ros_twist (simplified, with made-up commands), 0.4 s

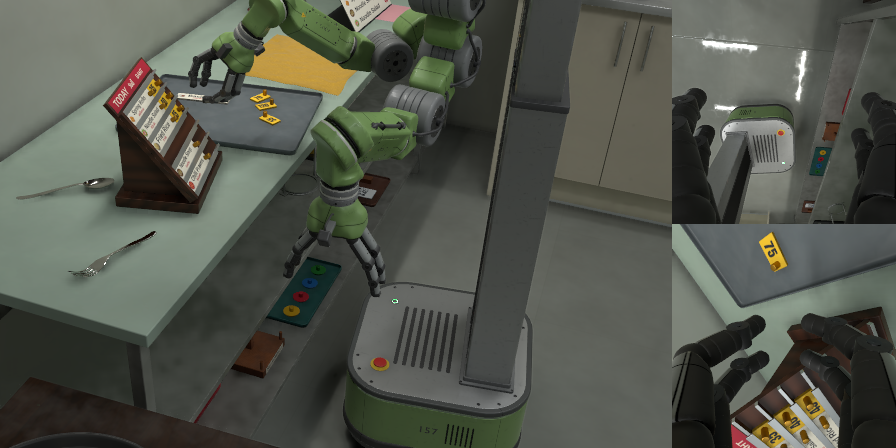R 586 66 138, 58 6 -81, -75 43 -51, 30, tips 18 -23 147, 18 23 147, -18 23 146, -18 -22 146. L 186 583 90, 0 0 -100, 100 -8 0, 126, tips 18 74 147, 18 -74 147, -18 -74 147, -18 74 147. Base. Camera -12 1671 927, 15 -82 -56, -98 -21 4

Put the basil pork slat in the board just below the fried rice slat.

right_twist: {linear: {x: 0.062, y: -0.218, z: -0.085}, angular: {x: 0.45, y: 0.65, z: -0.98}}
right_gripper: {position: 0.030}
right_thumb: {thumb_x: 0.000, thumb_y: 0.000, thumb_z: 0.000}
right_index: {index_x: 0.000, index_y: 0.000, index_z: 0.000}
right_middle: {middle_x: 0.000, middle_y: 0.000, middle_z: 0.000}
right_ring: {ring_x: 0.000, ring_y: 0.000, ring_z: 0.000}
left_twist: {linear: {x: 0.000, y: 0.000, z: 0.000}, angular: {x: 0.00, y: 0.00, z: 0.00}}
left_gripper: {position: 0.126}
left_thumb: {thumb_x: 0.000, thumb_y: 0.000, thumb_z: 0.000}
left_index: {index_x: 0.000, index_y: 0.000, index_z: 0.000}
left_middle: {middle_x: 0.000, middle_y: 0.000, middle_z: 0.000}
left_ring: {ring_x: 0.000, ring_y: 0.000, ring_z: 0.000}
cmd_vel: {linear: {x: 0.000, y: 0.000}, angular: {z: 0.000}}
